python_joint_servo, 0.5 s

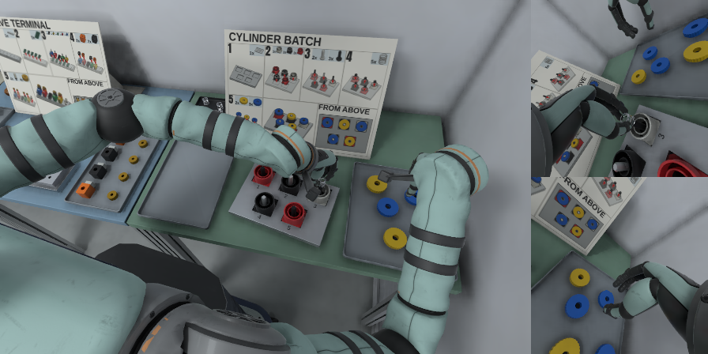R joints 16 42 19 110 73 -111 47, 465 -449 121, 0 0 -100, 99 -16 0, 32, tips 13 17 105, 20 62 106, 6 62 105. L joints 97 -7 -86 60 74 -67 86, 445 -261 92, 1 -1 -100, -85 53 -1, 12, tips 13 -27 104, 20 -52 105, 5 -51 105. Torso joints 282. Base. Camera 74 -296 661, 50 24 -83, 32 -94 -8
right.servo_j([0.281, 0.726, 0.335, 1.919, 1.277, -1.945, 0.822])
right.gripper.move(0.032)
right.move_thumb(0.013, 0.017, 0.105)
right.move_index(0.020, 0.062, 0.106)
right.move_middle(0.006, 0.062, 0.105)
left.servo_j([1.688, -0.124, -1.498, 1.046, 1.296, -1.176, 1.504])
left.gripper.move(0.012)
left.move_thumb(0.013, -0.027, 0.104)
left.move_index(0.020, -0.052, 0.105)
left.move_middle(0.005, -0.051, 0.105)
torso.move(0.282)
base.move(0.000, 0.000, 0.000)

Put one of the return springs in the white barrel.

right.gripper.move(0.033)
left.servo_j([1.663, -0.138, -1.513, 1.030, 1.270, -1.152, 1.495])
left.gripper.move(0.000)
left.move_thumb(0.014, -0.031, 0.103)
left.move_index(0.020, -0.050, 0.105)
left.move_middle(0.005, -0.050, 0.104)
